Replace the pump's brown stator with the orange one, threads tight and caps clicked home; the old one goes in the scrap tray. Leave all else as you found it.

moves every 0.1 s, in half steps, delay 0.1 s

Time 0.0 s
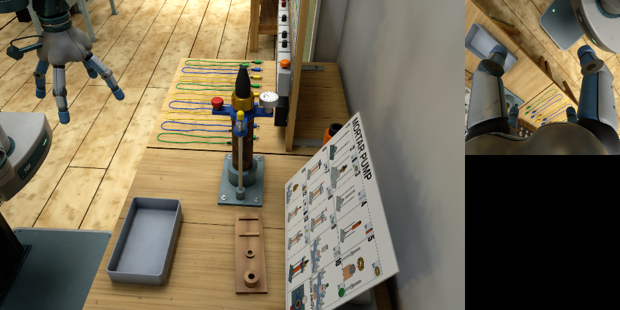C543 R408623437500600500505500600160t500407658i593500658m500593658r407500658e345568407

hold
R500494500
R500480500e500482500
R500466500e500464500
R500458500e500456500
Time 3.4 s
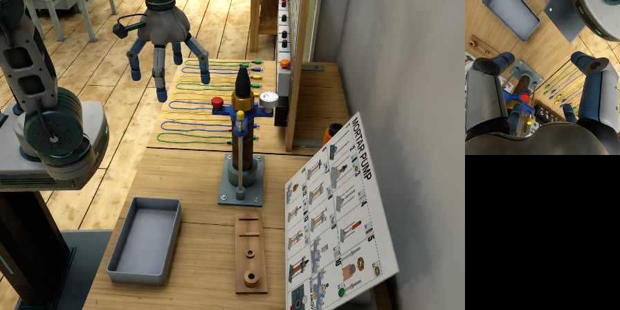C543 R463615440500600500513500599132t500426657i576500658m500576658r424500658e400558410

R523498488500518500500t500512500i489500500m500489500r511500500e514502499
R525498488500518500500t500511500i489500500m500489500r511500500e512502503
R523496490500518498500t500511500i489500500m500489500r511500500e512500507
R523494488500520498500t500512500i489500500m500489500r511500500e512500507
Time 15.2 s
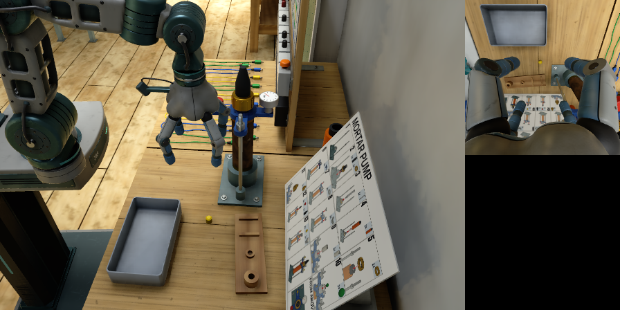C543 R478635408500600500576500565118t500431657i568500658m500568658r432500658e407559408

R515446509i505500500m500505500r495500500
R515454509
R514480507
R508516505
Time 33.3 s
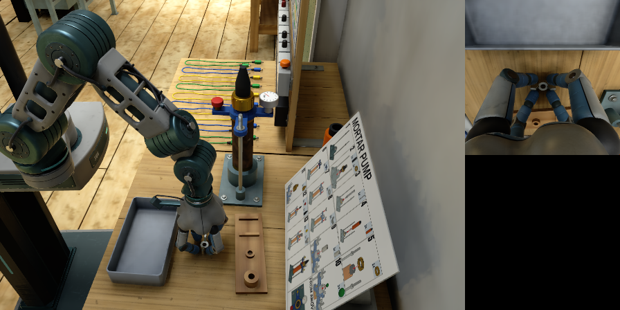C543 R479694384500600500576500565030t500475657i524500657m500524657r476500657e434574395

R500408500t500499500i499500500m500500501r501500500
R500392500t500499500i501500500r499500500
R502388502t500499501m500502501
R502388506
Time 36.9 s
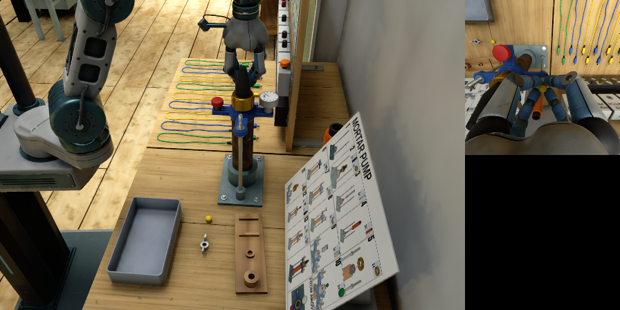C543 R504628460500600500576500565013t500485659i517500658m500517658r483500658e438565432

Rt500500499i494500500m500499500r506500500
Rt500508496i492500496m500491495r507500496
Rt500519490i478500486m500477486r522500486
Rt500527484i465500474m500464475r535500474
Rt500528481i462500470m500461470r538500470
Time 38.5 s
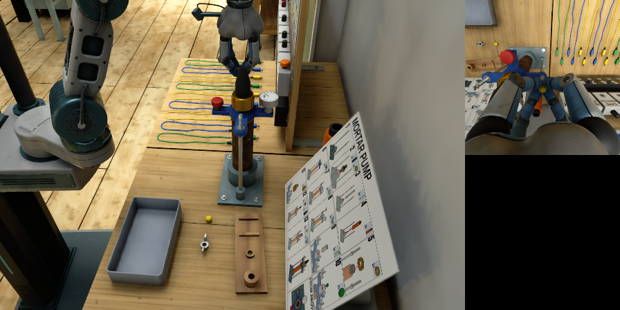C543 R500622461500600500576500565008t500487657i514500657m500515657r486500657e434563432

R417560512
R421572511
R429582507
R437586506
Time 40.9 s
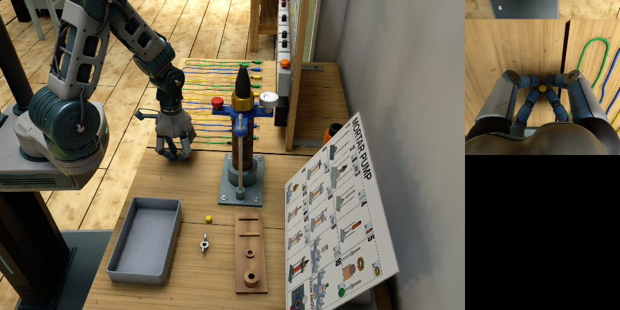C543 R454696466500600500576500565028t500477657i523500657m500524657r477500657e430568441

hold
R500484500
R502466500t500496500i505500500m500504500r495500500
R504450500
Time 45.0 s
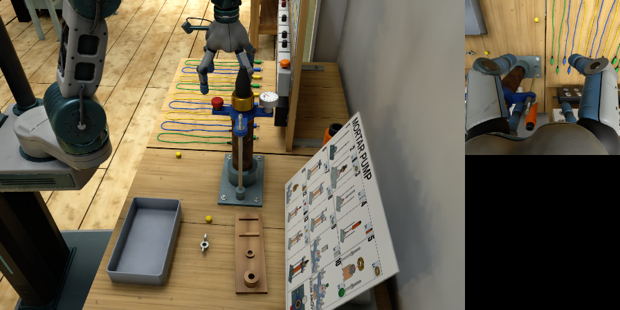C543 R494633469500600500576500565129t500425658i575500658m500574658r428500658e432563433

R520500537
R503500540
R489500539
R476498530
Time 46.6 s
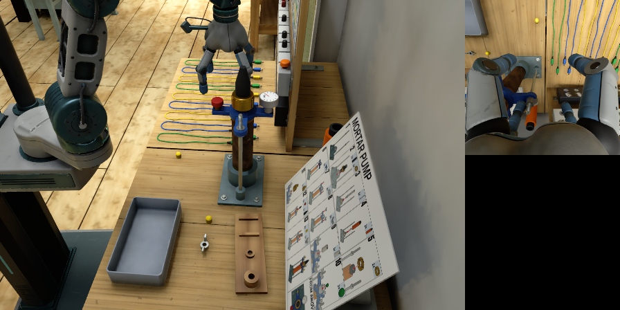C543 R495633469499600500576500565129t500425658i575500658m500574658r429500658e433563434

R524500536r492500499
R509500541
R493500540r499500499
R478500535r502500500
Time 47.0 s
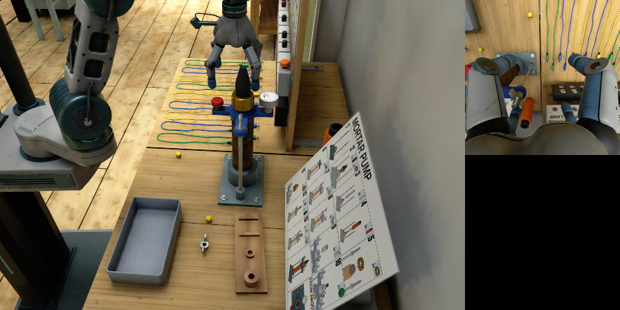C543 R497633477500600500576500565129t500425658i575500658m500574658r419500656e436565439

R468498524r505500501
R461498509r507500501
R460498495r509500502
R463498477r511500502
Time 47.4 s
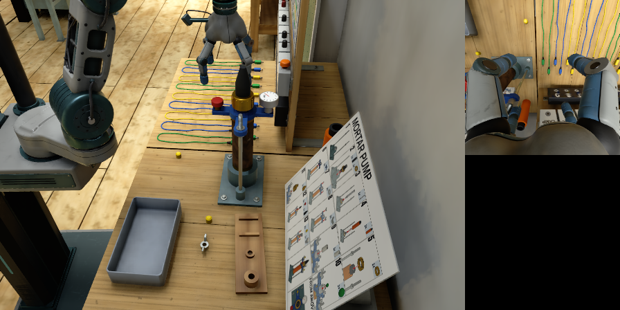C543 R492633481501600501575499566129t500425658i575500658m500574658r418500656e433563439

R471500462r511500502
R489498457r505500501
R507500460r499500500
R520500465r496500500
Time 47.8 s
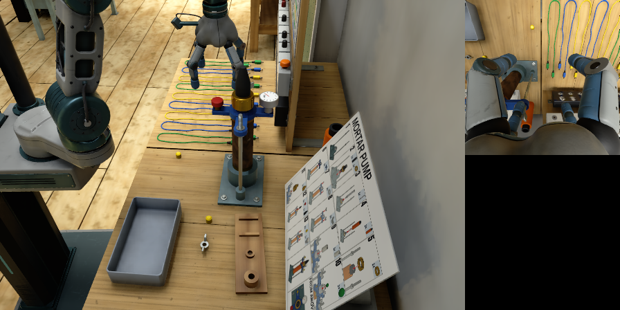C543 R487633474500600500575500566130t500425658i575500658m500574658r431500658e428561433

R530500472r494500499
R539500487r492500499
R542500503r491500499
R535500520r491500499e533516518
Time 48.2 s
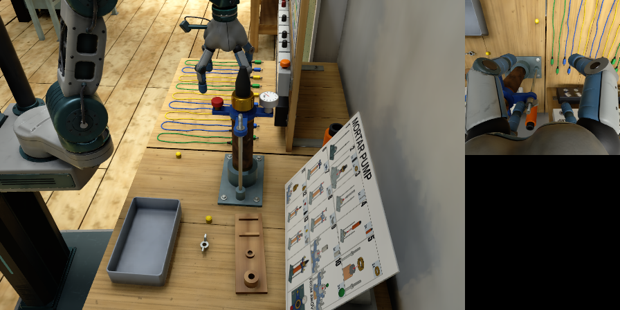C543 R493632469500600500576500565130t500425658i575500658m500574658r429500658e431562433

R526500532r493500499
R511500539r496500499
R497500542r499500499
R481500537r502500500
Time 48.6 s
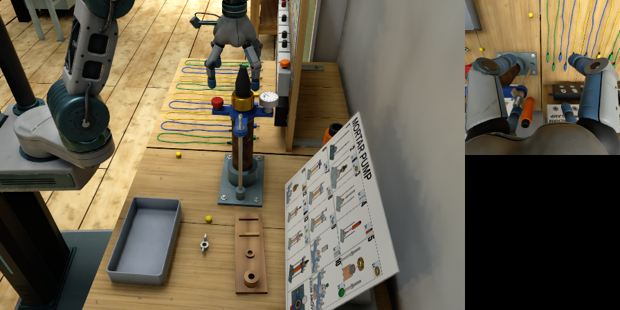C543 R498632477500600500576500565130t500425658i575500658m500574658r419500656e437565438

R470500526r505500500
R461498511r507500501
R460498497r509500501
R463498481r510500502
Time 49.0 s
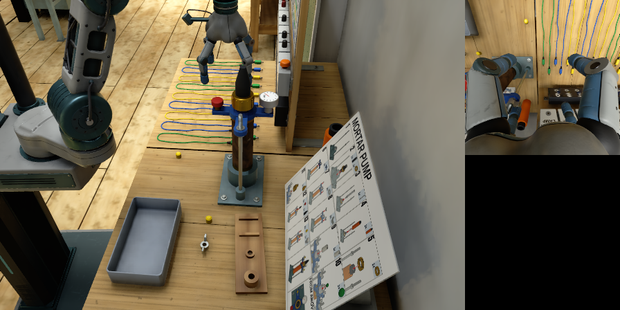C543 R492632480501600500575499566130t500425658i575500658m500574658r418500656e434564438

R466500466r511500502
R485500459r507500501
R503500460r500500501
R519500463r496500500
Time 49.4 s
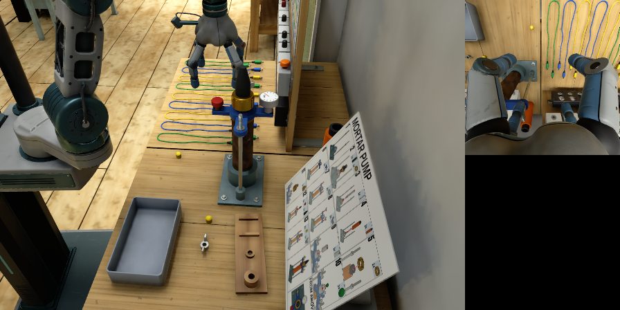C543 R487632473500600500575500566130t500425658i575500658m500574658r431500658e428562432

R528498470r494500500
R537500484r493500499
R540500499r491500499
R537500517r491500499
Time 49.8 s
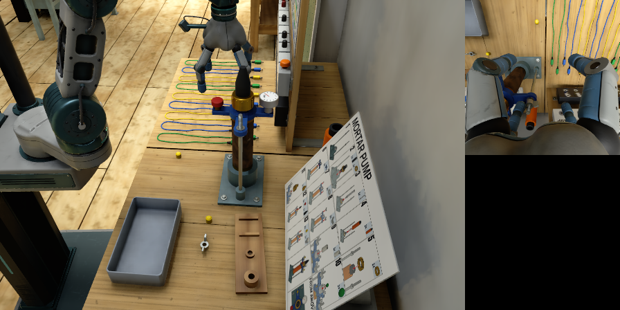C543 R494632469500600500576500565130t500425658i575500658m500574658r429500658e432563433

R530500528r492500499
R516500537r495500499
R501500540
R483500539r501500500
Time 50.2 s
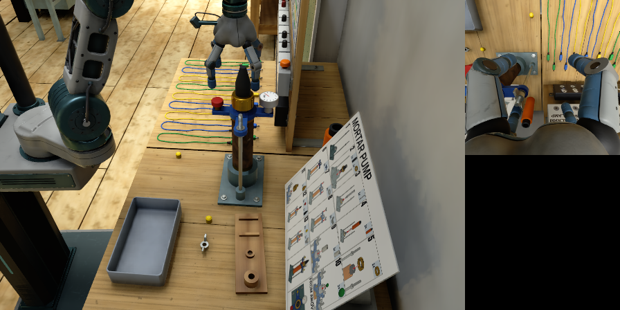C543 R498632476500600500576500564130t500425658i575500658m500574658r419500657e437565438

R472500530r504500500
R463498516r506500501
R460498501r509500501
R463498485r510500501
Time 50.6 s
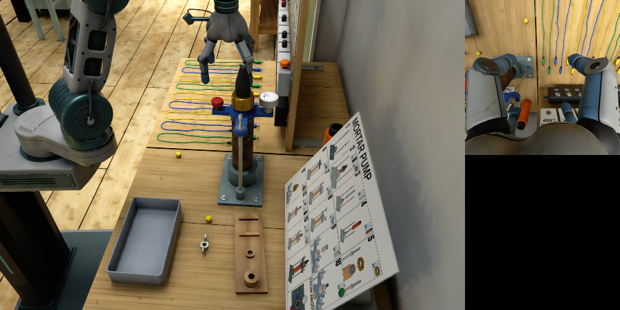C543 R492632480500600500576499565130t500425658i575500658m500574658r417500656e434564439

R464498469r512500502
R481498461r505500501
R497500458
R515500461
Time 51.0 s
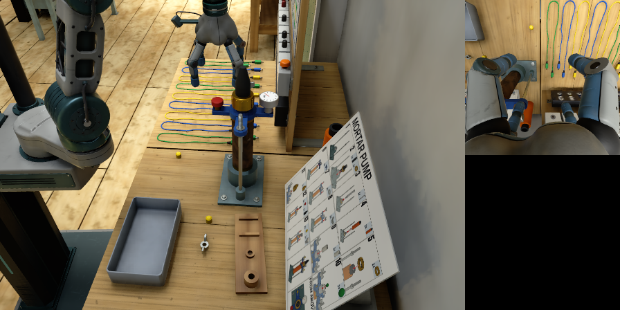C543 R487632475500600500575500566130t500425658i575500658m500574658r430500658e428562434

R526500468r497500500
R535500480r495500500
R540500495r492500499
R534500508
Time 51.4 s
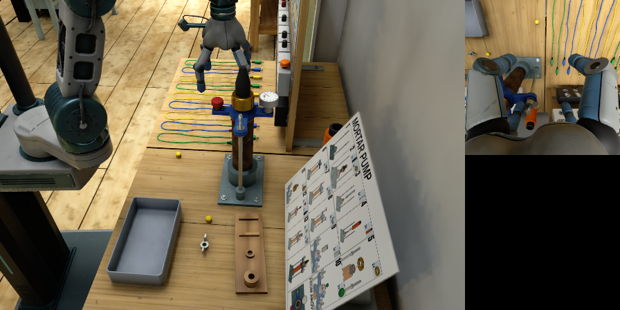C543 R493632469500600500576500565130t500425658i575500658m500574658r429500658e430562432

R525500516r498500500
R513500511
hold
hold
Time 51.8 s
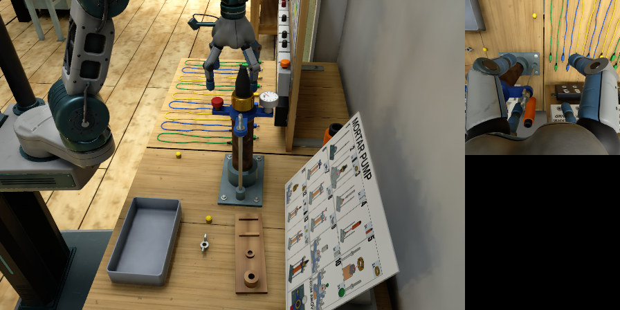C543 R497632471500600500576500565130t500425658i575500658m500574658r425500658e435564435

hold
hold
R502500494t500504500i496500500m500496500r504500500
R505502488t500510500i490500500m500490500r510500500
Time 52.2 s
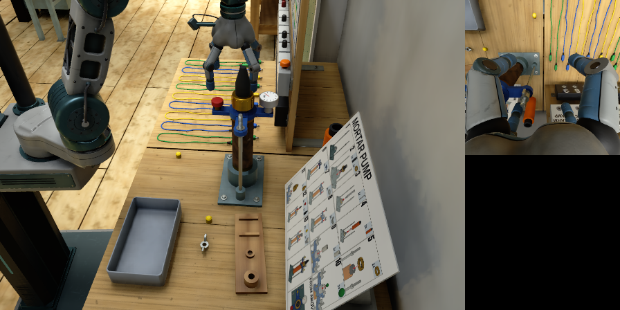C543 R497632471500600500576500565129t500425658i574500658m500574658r425500658e435564435

R507504484t500511500i489500500m500489500r511500500
R507502486t500511500i489500500m500489500r511500500
R507500486t500510500i489500500m500490500r511500500
R507500486t500504500i494500500m500494500r505500500
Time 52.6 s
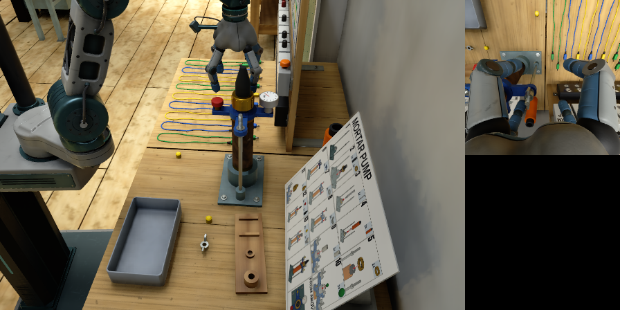C543 R499632468500600500576500565101t500440658i561500658m500560658r439500658e435564434

R507502488t500503500r503500500
R509502491t500510500i490500500m500490500r510500500
R509502491t500512500i488500500m500488500r512500500
R509502491t500512500i488500500m500488500r512500500
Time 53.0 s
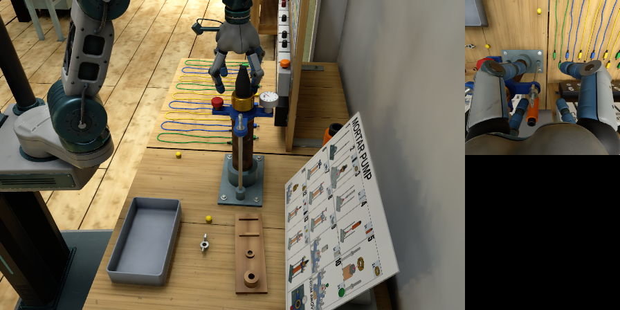C543 R500633465500600500576500565082t500450658i551500658m500551658r448500658e436564433

R507502490t500502499i496500499m500496499r505500499
R507502490t500507499i490500498m500490498r510500498
R507500490t500505500i495500500m500494500r505500500
R507500492t500511500i489500500m500490500r511500500
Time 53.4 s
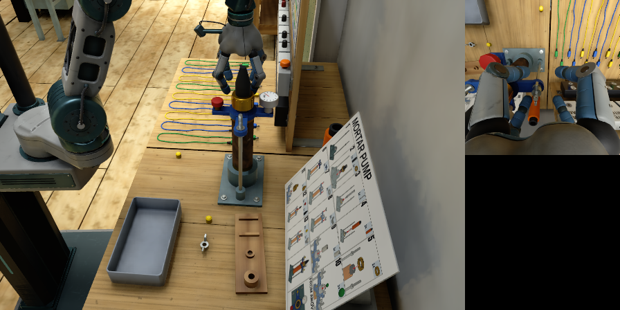C543 R502633464500600500576500565066t500457657i543500657m500542657r457500657e437564433

R506502494t500503500i498500500m500498500r502500500
R506502494t500506499i490500498m500490498r510500498
R507500492t500504500i496500500m500496500r504500500
R507500492t500510501i490500501m500489501r510500501
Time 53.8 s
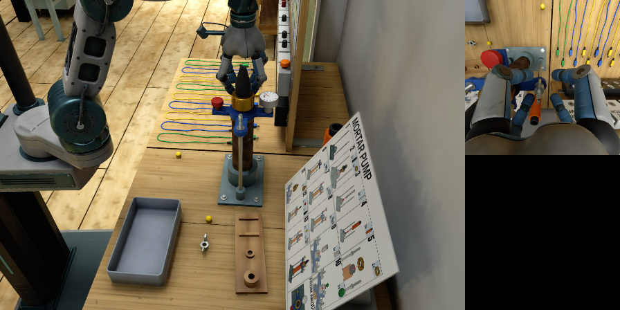C543 R503633462500600500576500565050t500465657i535500656m500534656r465500656e437565433

R504500494t500500501i500500501m500500501r500500501
R504500494t500506498i491500497m500491497r509500497
Rt500506500i495500500m500495500r505500500
R502502496t500504501i497500501m500496501r504500501
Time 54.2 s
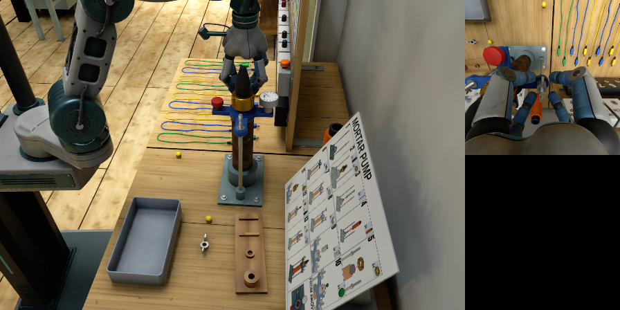C543 R504633461500600500576500565037t500471657i528500656m500527656r472500656e438565433

Rt500503501i498500502m500498502r502500502
Rt500505500i496500501m500496501r504500501
Rt500506500i495500500m500495500r505500500
Rt500506500i494500500m500494500r506500500
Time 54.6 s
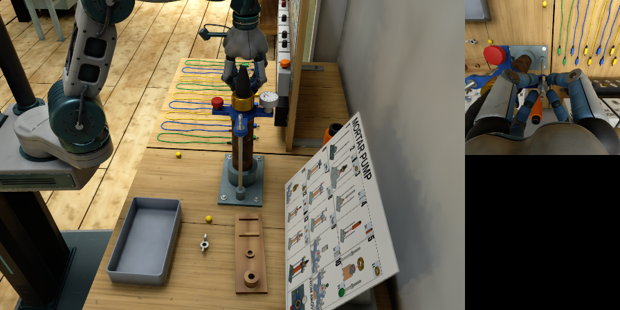C543 R504633460500600500576500565025t500479658i523500658m500522658r477500658e438565432

Rt500506500i494500500m500494500r506500500
Rt500506500i494500500m500494500r506500500
Ri494500500m500496500r506500500
Rt500503498i496500498m500495498r504500498
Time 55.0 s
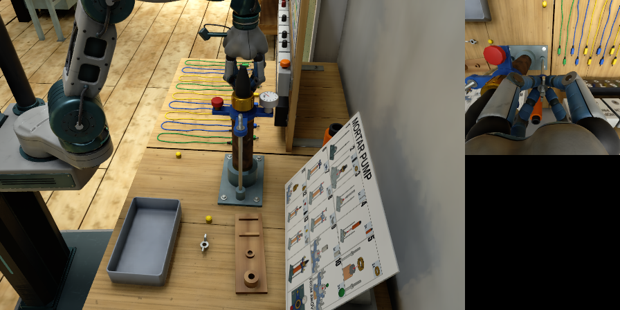C543 R504633460500600500576500565016t500483659i518500659m500518659r482500659e438565432

Rt500510495i487500493m500485492r513500493
Rt500516490i477500486m500475485r523500486
Rt500519489i473500483m500472482r527500483
Ri474500484
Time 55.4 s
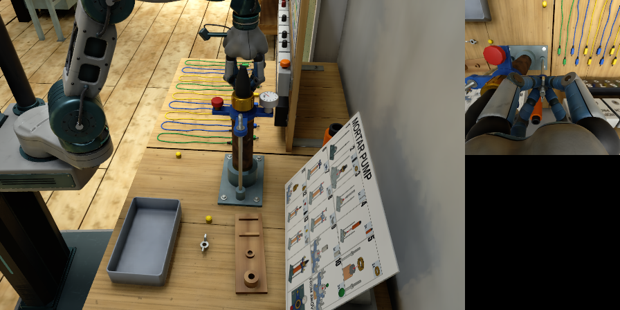C543 R504634460500600500576500565013t500485657i516500657m500517658r484500657e438565432

hold
hold
R500498500
R500496500
R500494500
